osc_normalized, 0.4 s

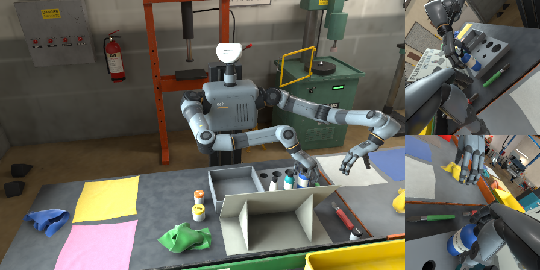R 515 251 944, -1 1 -100, 70 71 0, 68, tips 16 4 123, 27 89 125, 6 89 125, -13 40 67. L 536 473 975, 14 1 -99, 0 100 1, 96, tips 17 13 122, 29 -106 123, 6 -107 125, -18 -107 121. Base. Camera 1511 -302 1782, -86 8 -50, 12 99 -4

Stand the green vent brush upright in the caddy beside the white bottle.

[-0.001, 0.000, 0.253, 0.000, 0.000, 0.000, -0.42, 0.000, 0.000, 0.000, 0.000, 0.000, 0.000, 0.000, 0.000, 0.000, 0.000, 0.000, 0.000, -0.002, 0.000, 0.253, 0.000, 0.000, 0.000, -1.00, 0.000, 0.000, 0.000, 0.000, 0.000, 0.000, 0.000, 0.000, 0.000, 0.000, 0.000, 0.000, 0.000, 0.000, 0.000]
